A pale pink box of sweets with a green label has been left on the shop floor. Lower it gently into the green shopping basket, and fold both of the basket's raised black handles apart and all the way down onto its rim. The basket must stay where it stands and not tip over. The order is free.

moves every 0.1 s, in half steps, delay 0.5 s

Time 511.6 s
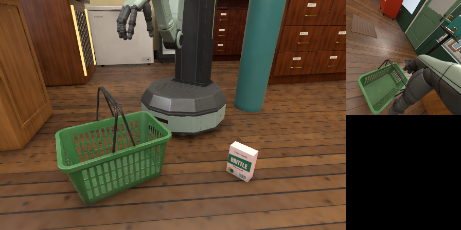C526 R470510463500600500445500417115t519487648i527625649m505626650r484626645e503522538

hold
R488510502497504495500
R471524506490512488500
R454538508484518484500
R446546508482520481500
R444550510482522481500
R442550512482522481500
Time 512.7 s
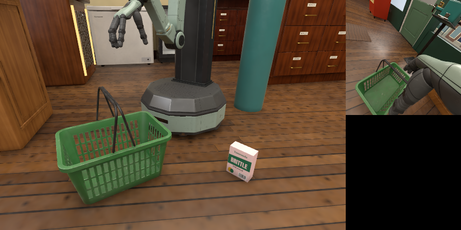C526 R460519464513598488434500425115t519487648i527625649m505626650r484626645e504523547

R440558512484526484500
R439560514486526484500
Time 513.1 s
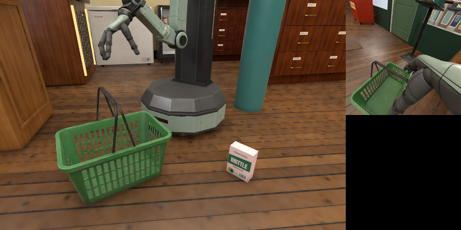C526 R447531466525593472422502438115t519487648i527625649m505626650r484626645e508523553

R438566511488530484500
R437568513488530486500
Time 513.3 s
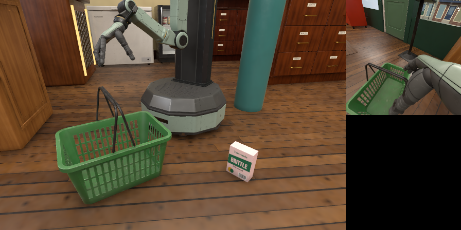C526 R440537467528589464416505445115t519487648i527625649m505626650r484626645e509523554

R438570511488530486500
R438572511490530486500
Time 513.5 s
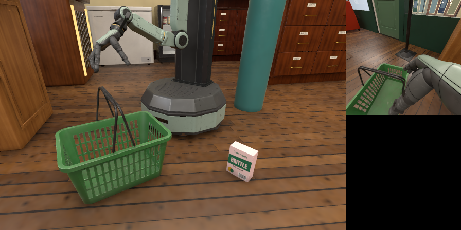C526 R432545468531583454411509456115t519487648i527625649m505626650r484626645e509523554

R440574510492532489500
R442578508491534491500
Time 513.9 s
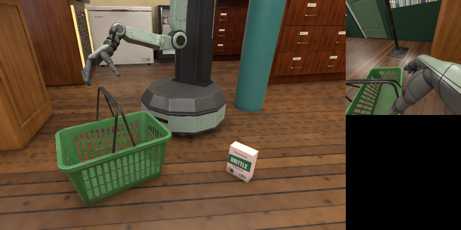C526 R420558470530575442405517473115t519487648i527625649m505626650r484626645e508523553

R468572495493528495500
R485558490496522497500
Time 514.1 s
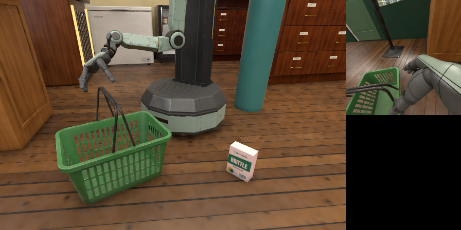C526 R413566470528571435404521482115t519487648i527625649m505626650r484626645e505523552

R495534489500514500500
R501514496
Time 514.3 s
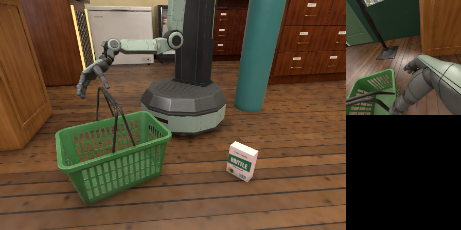C526 R406575471522568430403525494115t519487648i527625649m505626650r484626645e503523551

hold
R500500500500500500500
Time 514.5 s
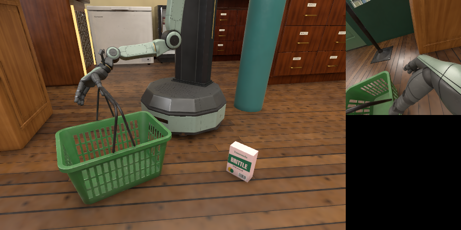C526 R401583470516564425404528503115t519487648i527625649m505626650r484626645e500523550

hold
hold
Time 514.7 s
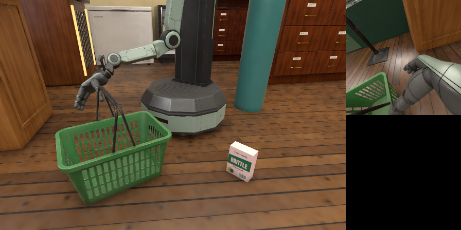C526 R400589469512563423405529510115t519487648i527625649m505626650r484626645e498522549

R505506491
R514518476
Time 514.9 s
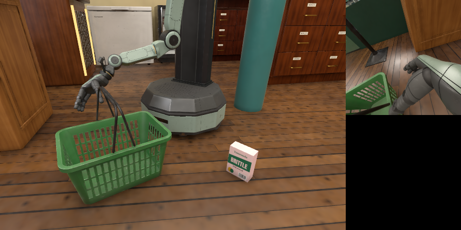C526 R400590469510563423405529511115t519487648i527625649m505626650r484626645e498522549

R519524466
R521526465
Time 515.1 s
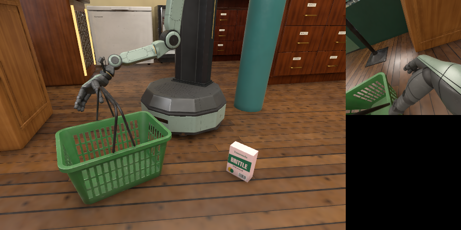C526 R400589469510563423405529511115t519487648i527625649m505626650r484626645e498522549

R520524462
R514522458
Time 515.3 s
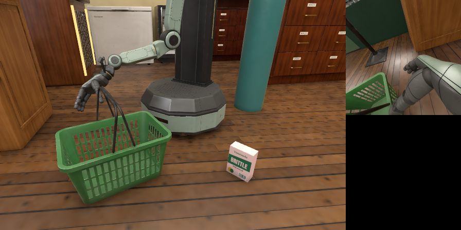C526 R400590469510563423405529511115t519487648i527625649m505626650r484626645e498522549

R496512459
R475502462500502500500
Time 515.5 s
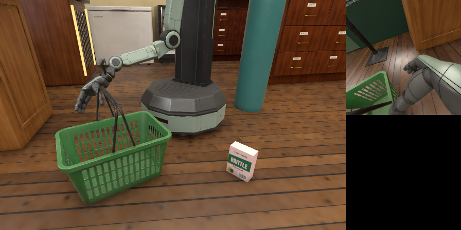C526 R402592466511563423405529511115t519487648i527625649m505626650r484626645e498522548

R458496466
R452494469502502500500
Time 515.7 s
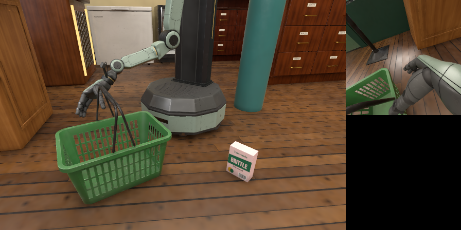C526 R404595462510563423405529511115t519487648i527625649m505626650r484626645e497522547

R448496470
R449502473502502500500
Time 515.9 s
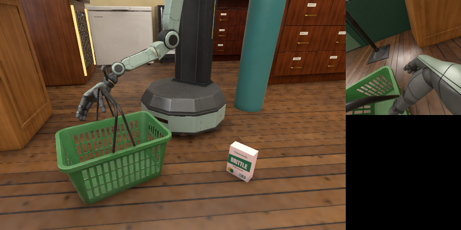C526 R405597457510563423405529511115t519487648i527625649m505626650r484626645e496522545

R451508475502504500500
R453514475
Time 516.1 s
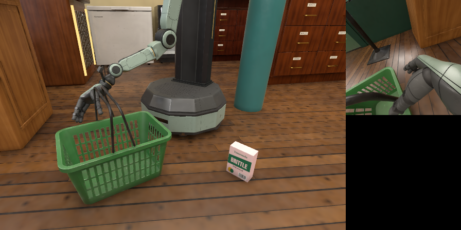C526 R402597452510563423405529512115t519487647i527625649m505626650r484626645e492521542

R468512483502502500500
R492508497
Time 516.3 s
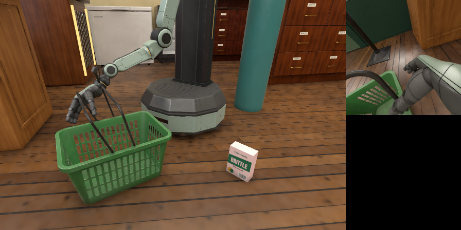C526 R396597449509563423405529512115t519487647i527625649m505626650r484626645e486519538

R519500511
R539490522500498500500
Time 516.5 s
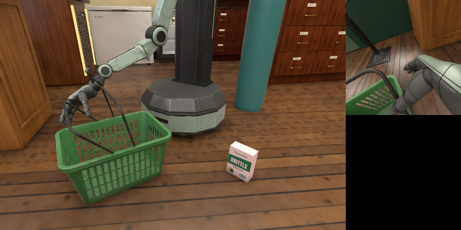C526 R391597446509564423405529513115t519487647i527625649m505626650r484626645e480517534

R552486530
R563486537498498500500
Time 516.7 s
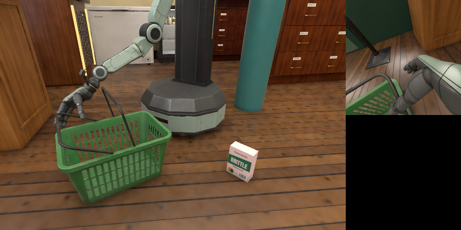C526 R386599443508564423405529514115t519487647i527625649m505626650r484626645e473513529

R573488541498496500500
R568492536
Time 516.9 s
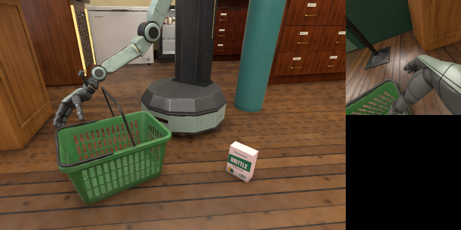C526 R386599443508564424405529514115t519487647i527625649m505626650r484626645e471512527

R558494531496498499500
R552498530496496499500
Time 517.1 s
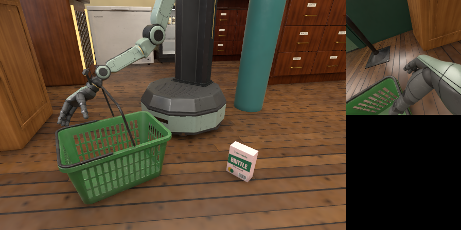C526 R391598446509564424405529514115t519487647i527625649m505626650r484626645e477515531

R552500530
R553500528498498500500
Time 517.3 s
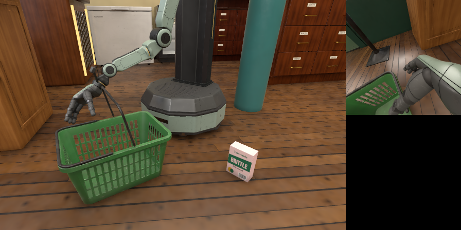C526 R398597451509564424405529513115t519487647i527625649m505626650r484626645e485519537

R553504528498498500500
R551506527498496500500
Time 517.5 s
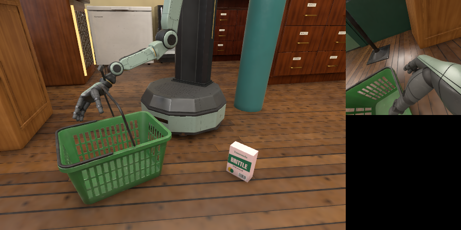C526 R405596455509564424405529512115t519487647i527625649m505626650r484626645e494521543

R551508527
R549514527498498500500
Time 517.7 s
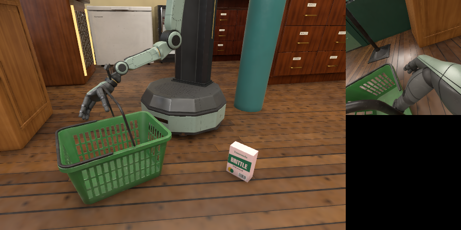C526 R411595458510563423405529511115t520487648i527625649m505626650r484626645e499522547

R547518527498498500500
R543520522
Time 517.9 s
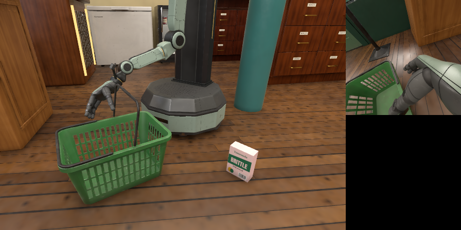C526 R417595461511563423405529510115t520487648i527625649m505626650r484626645e505523551

R534518519498498500500
R519512511
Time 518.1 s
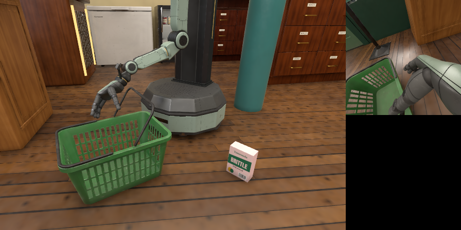C526 R423596464512563423405529509115t520487648i527625649m505626650r484626645e510523554

hold
hold
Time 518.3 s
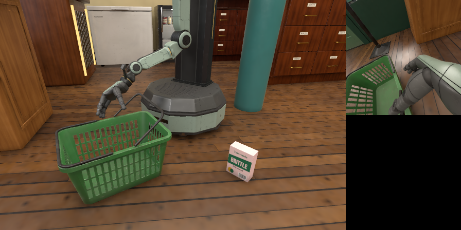C526 R428598468512562423405529508115t520487648i527625649m505626650r484626645e514523558

hold
R498476500505494495500t500502501i500498501m500498500r500498500
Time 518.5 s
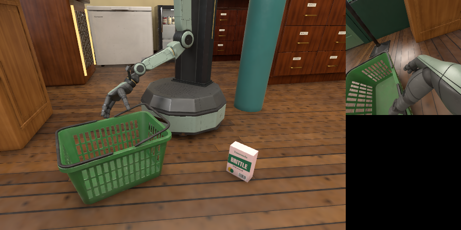C526 R433600470513562423405529508115t520487648i527625649m505626650r484626645e518523560

R498448498509486491500t500505501i500495501m500494500r500494500
R514432484514482490500t500508501i500492501m500491500r500492500
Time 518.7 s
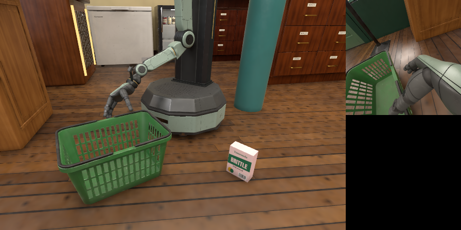C526 R434601471513562422405529507115t520487648i527625649m505626650r484626645e519522561

R537426469516478488500t500510500i500491500m500490500r500490500
R555434457516476488500t500510500i500490500m500490500r500490500
R570450451516476490500t499504500i500498500m500499500r500495500
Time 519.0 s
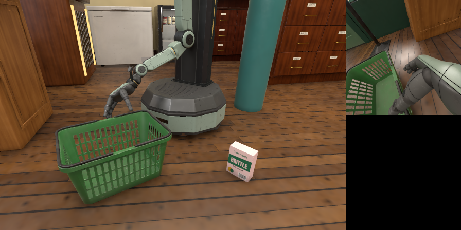C526 R434601471513562422405529507115t520487648i527625649m505626650r484626645e519522561

R580464451513476492500t500509501i500496500m500496500r500495500
R585472454511478492500t500502500i500500499m500498500r500499500
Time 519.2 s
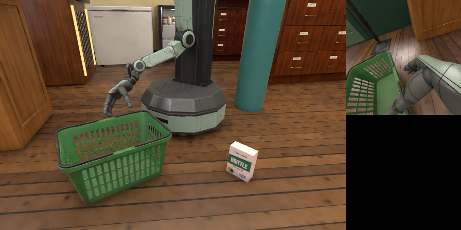C526 R434594471521564426406533502111t520491648i527621650m505621650r484622645e520522561

R591482457509478493500t500503500i500497500m500495500r500497500
R593490461507478495500t500503500i500498500m500498500
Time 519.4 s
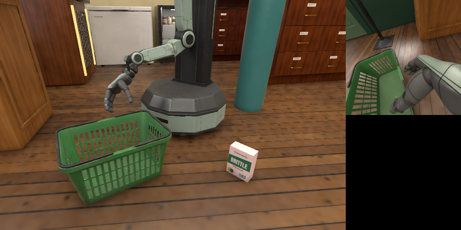C526 R438588468527567431407536499101t520496649i527616650m505616650r484617645e519522562

R594494463507478495500t500515500i500491501m500495500
R596496465505480497500t500499500i500501500m500499500
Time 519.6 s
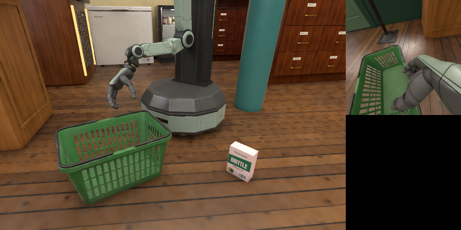C526 R446582463535570438408540493091t520501649i527611650m505612650r484612645e518522562

R597500470502480498500i500501500
R599504474500482500500m500501500
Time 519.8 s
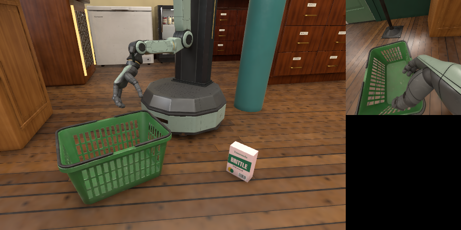C526 R456579459541572444410542488086t520505649i527610650m505611650r484610645e517523562

R601506474498482502500
R600508476496482501500
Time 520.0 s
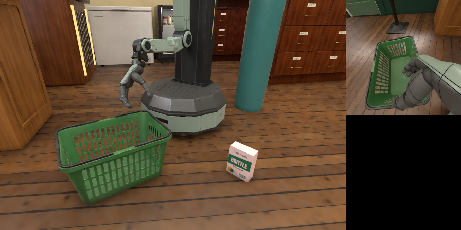C526 R466578455547573450412544482084t520506649i527609650m505609650r484609645e516523563

R600508478493484503500
R602508480491484505500
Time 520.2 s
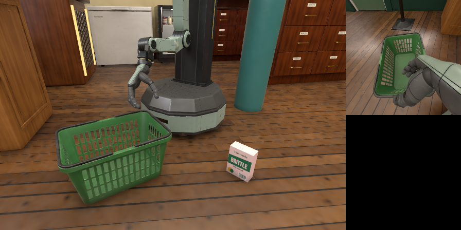C526 R477578451550574455414545477074t520513649i527605651m505606650r484608645e514523564

R602510482489484505500
R601510484487484504500
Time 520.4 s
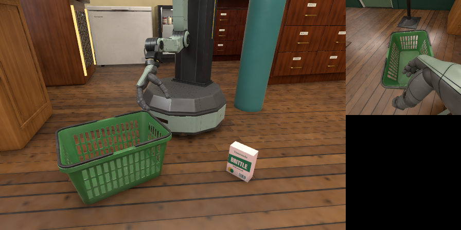C526 R488578448553575459415545472083t520506649i527608650m505607650r484608645e513523565

R601510486485486506500
R603510487483486506500
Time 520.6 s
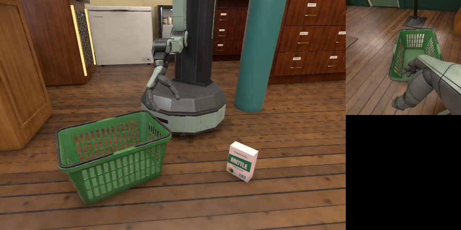C526 R499579446554575462417543466083t520505649i527607650m505607650r484608645e512522566

R605510489481486505500
R602510490479486507500
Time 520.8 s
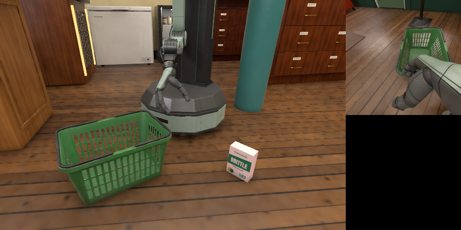C526 R513580443555575463418539458083t520505649i527607650m505607650r484608645e510522567

R602508490477486507500
R602508490477486507500
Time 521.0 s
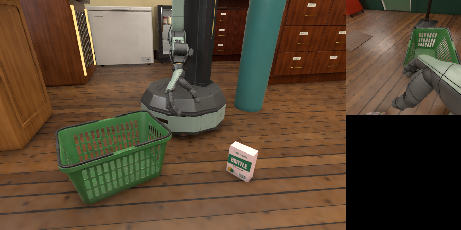C526 R524581442555575462420535452083t520505649i527607650m505607650r484608645e508522566

R602510494477486507500
R596510496477486507500
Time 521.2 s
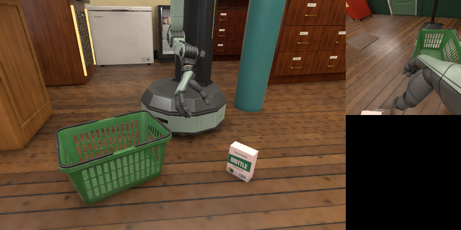C526 R535582440554574460421529446083t520505649i527607650m505607650r484608645e506522565

R575512499479488505500
R553510499486490502500
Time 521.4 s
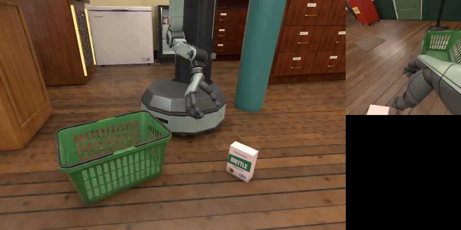C526 R543583439554573458422523441083t520505649i527607650m505607650r484608645e506523564

R526508500494494501500
R508502499498498500500
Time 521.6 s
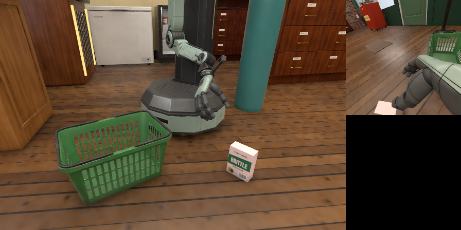C526 R555584438554571454425515436083t520505649i527607650m505607650r484608645e506523561

hold
hold
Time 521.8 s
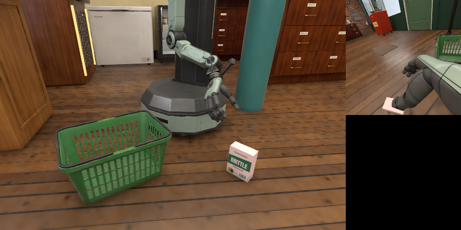C526 R565585437554568450428507431083t520505649i527607650m505607650r484608645e507523557

R500502502
R500510502e500508500
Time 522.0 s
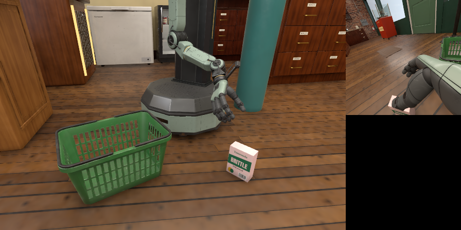C526 R571586437555566448430501428083t520505649i527607650m505607650r484608645e509523555

R500522500e500524500
R500536500e500538500
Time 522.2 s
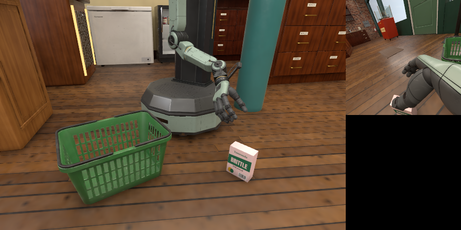C526 R573586437555565448431500428083t520505649i527607650m505607650r484608645e510523554

R500548500e500542498
R500552500e503542496
